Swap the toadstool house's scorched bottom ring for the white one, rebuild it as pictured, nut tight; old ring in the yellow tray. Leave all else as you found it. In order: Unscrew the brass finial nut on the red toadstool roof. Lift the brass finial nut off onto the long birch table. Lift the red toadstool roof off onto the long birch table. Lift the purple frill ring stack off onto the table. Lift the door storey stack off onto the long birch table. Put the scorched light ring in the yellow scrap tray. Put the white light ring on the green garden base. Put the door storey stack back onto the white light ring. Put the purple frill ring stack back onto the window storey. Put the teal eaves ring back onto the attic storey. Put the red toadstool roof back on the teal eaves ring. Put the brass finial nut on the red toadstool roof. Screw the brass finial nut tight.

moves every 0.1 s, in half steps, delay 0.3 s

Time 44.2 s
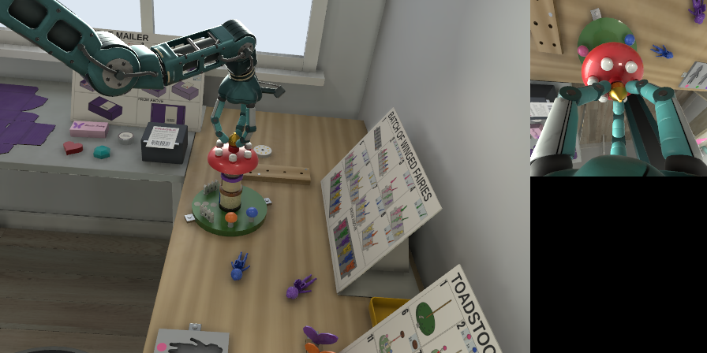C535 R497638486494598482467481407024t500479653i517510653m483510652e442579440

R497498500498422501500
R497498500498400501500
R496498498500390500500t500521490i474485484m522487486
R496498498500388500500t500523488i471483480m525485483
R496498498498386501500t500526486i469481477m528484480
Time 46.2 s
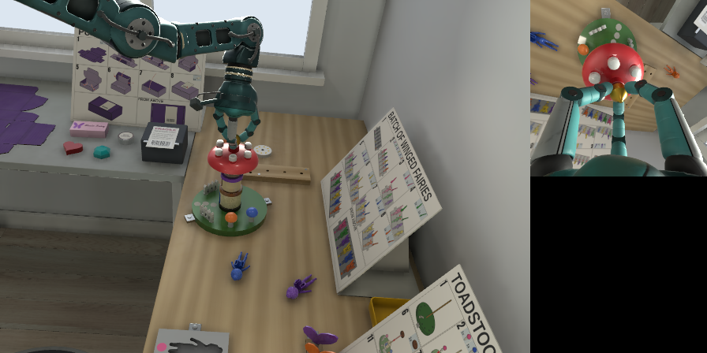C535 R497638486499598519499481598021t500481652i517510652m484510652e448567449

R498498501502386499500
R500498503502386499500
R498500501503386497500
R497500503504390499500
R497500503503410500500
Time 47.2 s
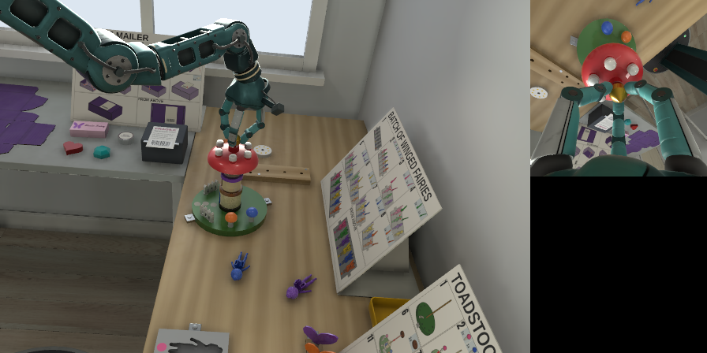C535 R497638486483598492409481462021t500481652i516509652m484509652e440579442

Rt500517491i476486485m523488486
Rm523488486
R500500503m523488486
Rt500518491m523489486
R500490500m523489486
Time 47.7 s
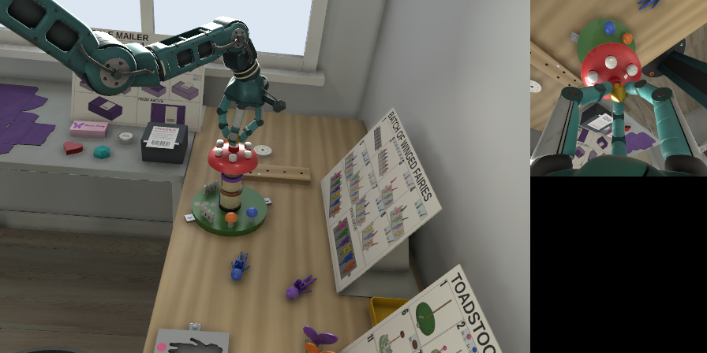C535 R497637486483598492410481460022t500481652i516510653m484509652e440580441

R499476498m523489486
R494472489502504499500m523489486
R485482476502508499500t500519490i474485483m524488484
R474498456500514500500t500522489i471484480m527486482
R462510438499520498500t500524487i469482477m530485479
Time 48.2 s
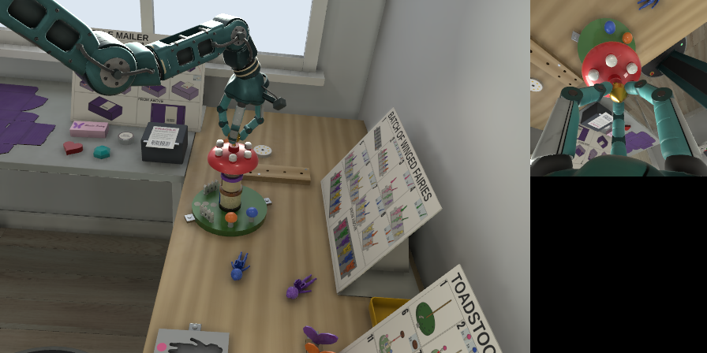C535 R497635486483598492410481460022t500480652i516510653m484510652e440580441

R456522430500524497500t500525486i468482476m531484478
R454532432502528496500i468482476m531484478
R456542430501532494500i468482476m531484478
R454550429499534496500i468482476m531484478
R457550432500530497500i468482476m531484478
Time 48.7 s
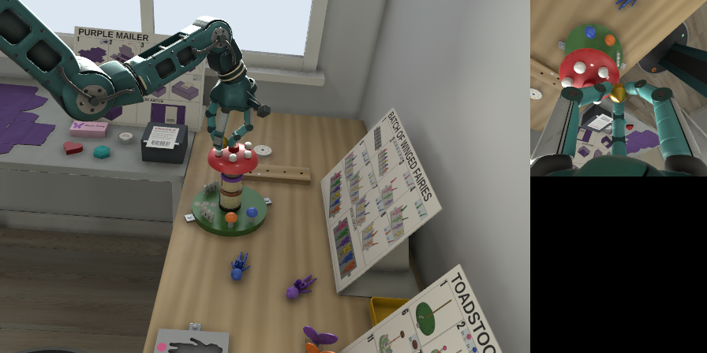C535 R488636472485599496404484476021t500481652i516509652m484509651e427593429

R463544442500526497500i467482476m531484478
R473536458500520497500m531484478
R484532474499510498500m531484478
R493524488m531484478
R499512496m531484478
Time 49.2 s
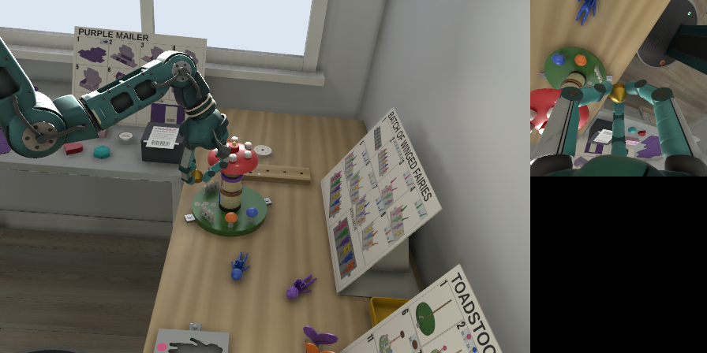C535 R477648455488599501401488504021t500481652i516509652m484509651e412600416

Rm531484478
Rm531484478
Ri467482476m531484478
R500502500i467482476m531484478
R500512500i467482476m531484478e500512500
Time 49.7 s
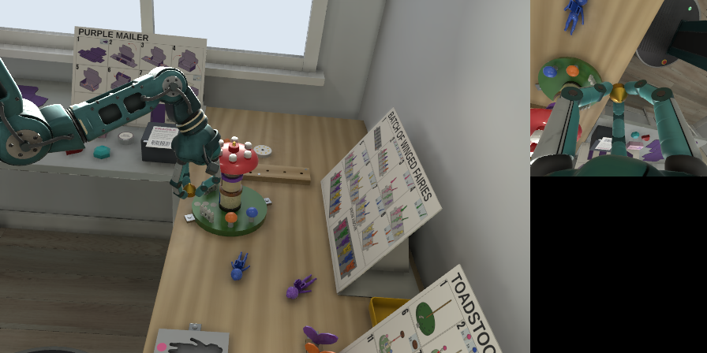C535 R475652452489599500401489506021t500481652i516509652m484509651e411601415

R500524500i467482476m531484478e500526500
R500536500i467482476m531484478e500538500
R501546502i467482476m531485478e499542498
R500552500i467482475m531485478e499544498
R500548500i467482475m531485478e499544498
R500544500500502500500i467482476m531485478e499544498
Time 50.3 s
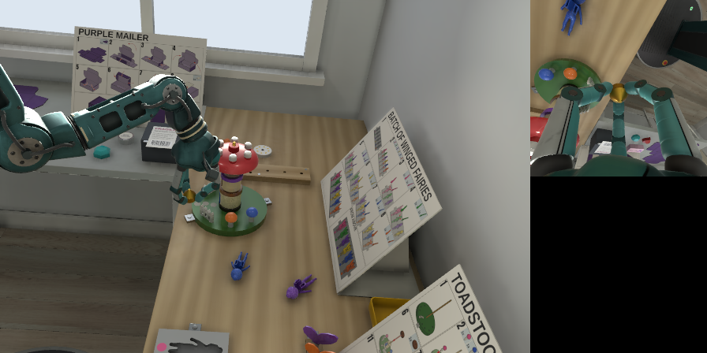C535 R475657452489599500401489506021t500481652i516509652m484509651e411606415

R500542500i467482476m531485478e500542500
R498542501i467482475m531485478e499542498
R500540500i467482475m531485478e499542498
R500540500i467482475m531485478e499542498
R500538500i467482475m531485478e499542498
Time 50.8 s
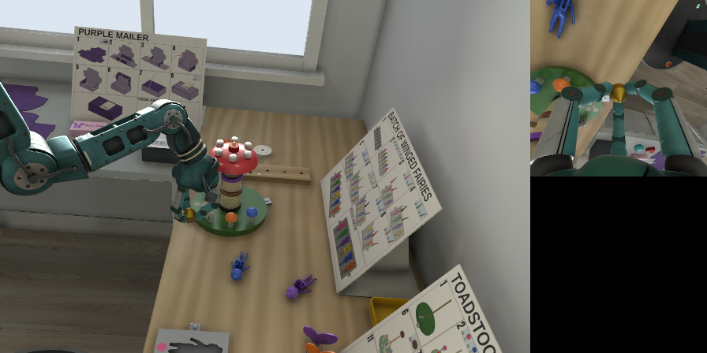C535 R475672452489599501401489507021t500481652i516509652m484509651e411620415

R500538500i467482475m531485478e499542498
R500540500i467482475m531485478e499542498
R500542500i467482475m531485478e499542498
R500538500i467482475m531485478e500542500
R500528500i467482475m531485478e500542500
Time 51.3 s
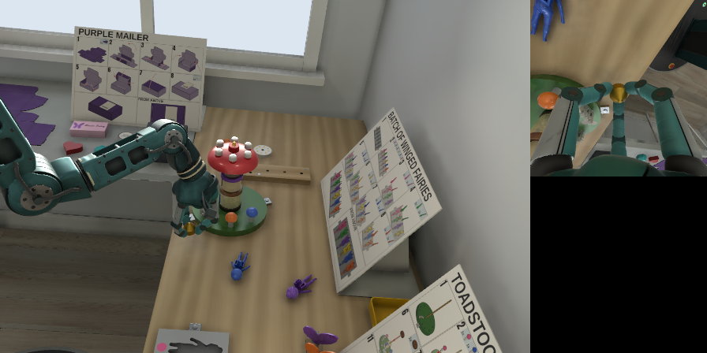C535 R475683452489599501401489507021t500481652i516509652m484509651e411631415

R500516500i467482475m531485478e500528500
Ri467482475m531485478
Ri467482475m532485478
Ri467482475m532485478
Ri467482475m532485478
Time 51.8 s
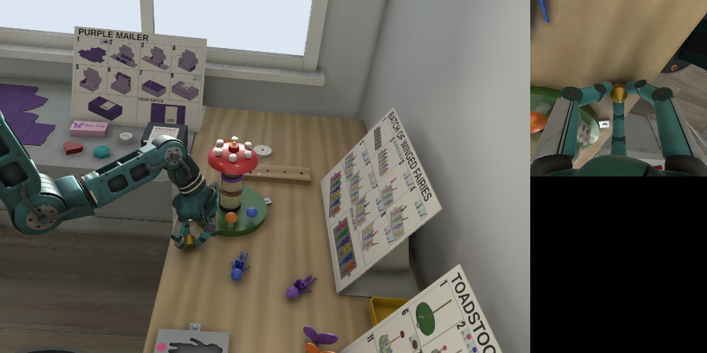C535 R475690452489599501401489507021t500481652i516509652m484509651e411639415

Ri467482475m532485478
Rt500514494i480489489m519491490
Rt500501499i498499499m502499499
Rt500499500i501500500m499500500
R500500500500498500500t500499500i501500500m499500500
Rt500498500i501500500m499500500
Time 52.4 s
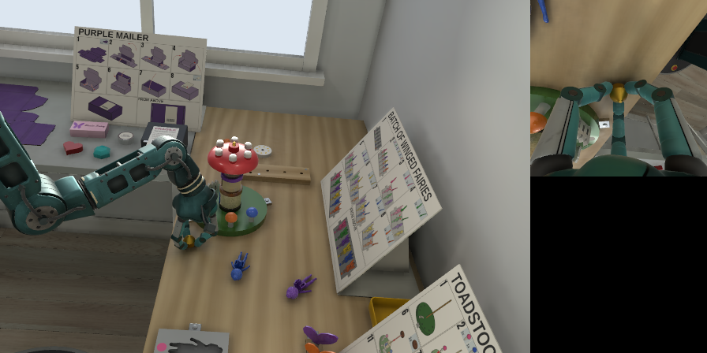C535 R475690452489599501401489507023t500480652i517510653m483510652e411639415

R500502500500502500500t500497500i501501499m499501499
R500490500t500495500i504503499m496502500
R500466500t500494500
R503438503500498500500t500497500
R504416505
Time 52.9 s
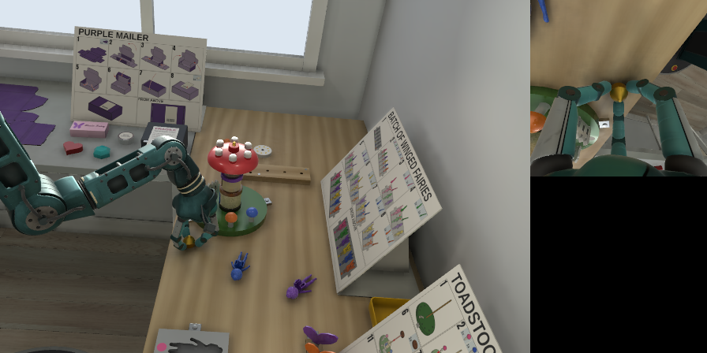C535 R475690452489599500401489507028t500478652i519511653m481511652e411639415

R506406511500498497500
R510404515500498497500
R514402520500496497500
R513402523500496497500i499500500
R513404525497496497500
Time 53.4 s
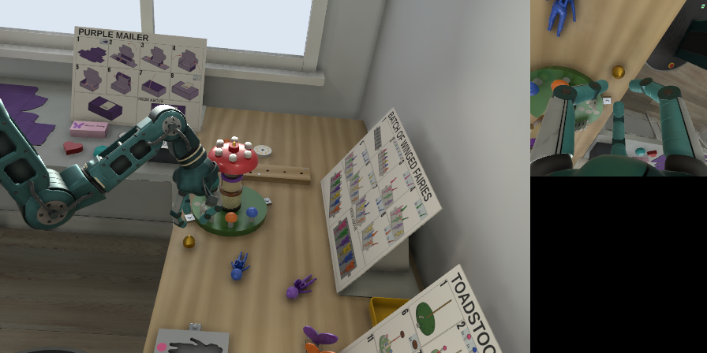C535 R476670454491600501401491506036t500473652i523513652m478513652e414638418

R517406530497496497500
R525412539499496496500
R532422551501496494500
R539438564499496496500
R547456573500496497500
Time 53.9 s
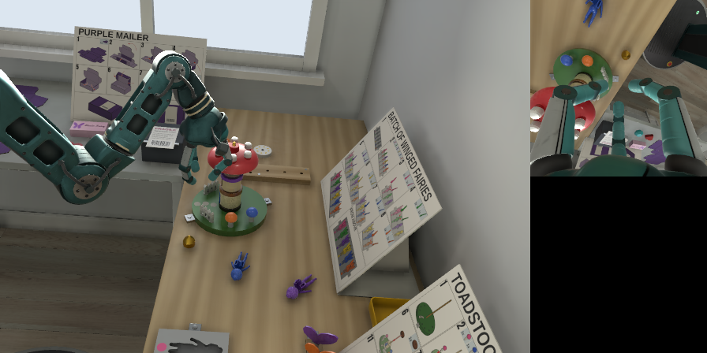C535 R481642462495600500400495502036t500473652i523513652m478513652e429629432

R548472577502496496500
R544488573501496494500
R534510557
R524534535
R512548518
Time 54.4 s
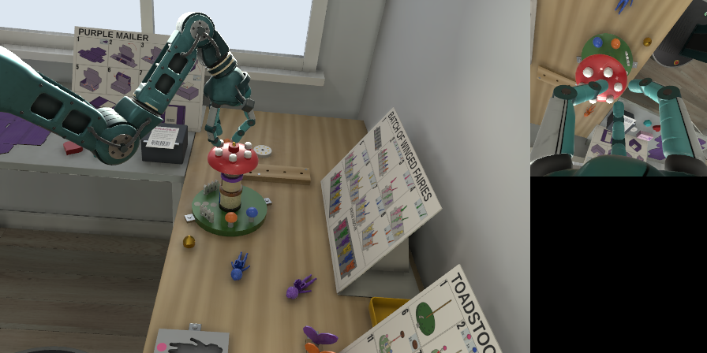C535 R492631479498600500400498498036t500473652i523513652m478513652e438618444

R505554506
R500542500
R499522498
hold
hold
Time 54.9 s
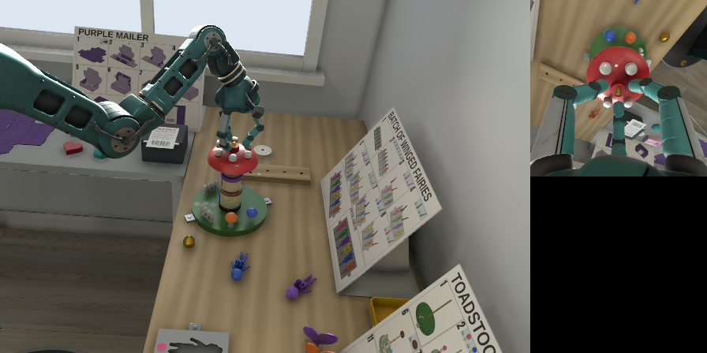C535 R497641486499600499400499498036t500473652i523513652m478513652e439615446

hold
Rt500504500i496498500m504498500
hold
Rt500504500i496498500m504498500
Rt500504500i496498500m504498500
Rt500504500i496498500m504498500
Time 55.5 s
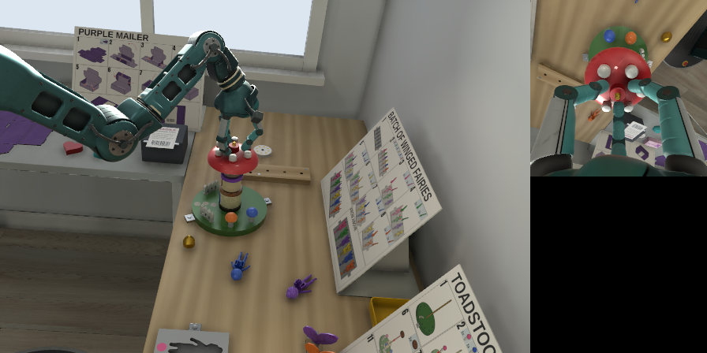C535 R497643486500600500400500498030t500476652i520512652m480512652e438617445

Rt500504500i496498500m501499500
Rt500499500i498499500m499500500
Rt500508496i489494494m512493494
Rt500518491i478487486m524486486
Rt500519490i478487485m524486485
R500490500t500518491
R500472500i479488487
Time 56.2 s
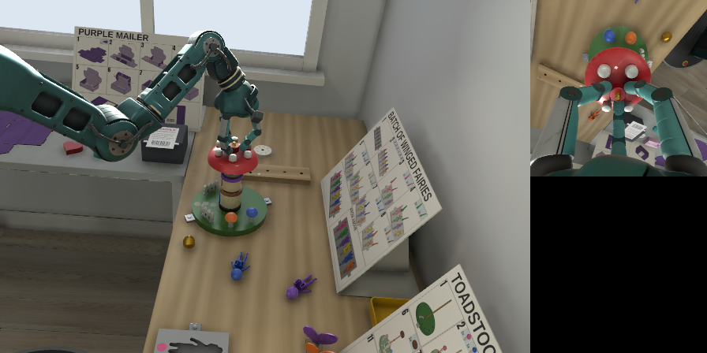C535 R497643486500600500400500498021t500480652i515509652m483510652e438617445

R500444500t500519490i478487485m524486484
R500412500t500521489i475486483m527484482
R502404499t500523487i472484480m530482478
R502420496t500525486i471483478m531482477
R511448485
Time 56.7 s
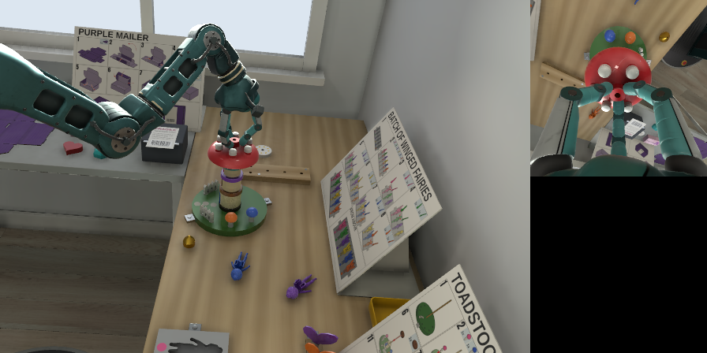C535 R497637486500600500400500498020t500481652i515508651m484509652e439615447

R530476470500504500500i472484479
R547502454500508500500
R558528442500510500500
R560550441500512500500
R552568447500514500500
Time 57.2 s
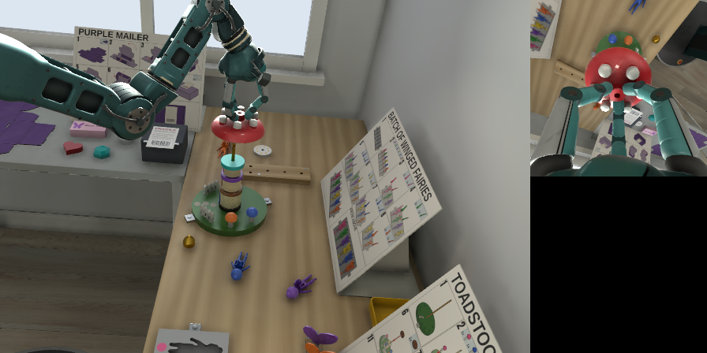C535 R501621482500600500400500500019t500481652i514508651m484509652e447607448

R546578455502514499500
R541584459500514497500
R541584459499512498500
R543584457500512500500m531481477
R543584457502512499500m530481477
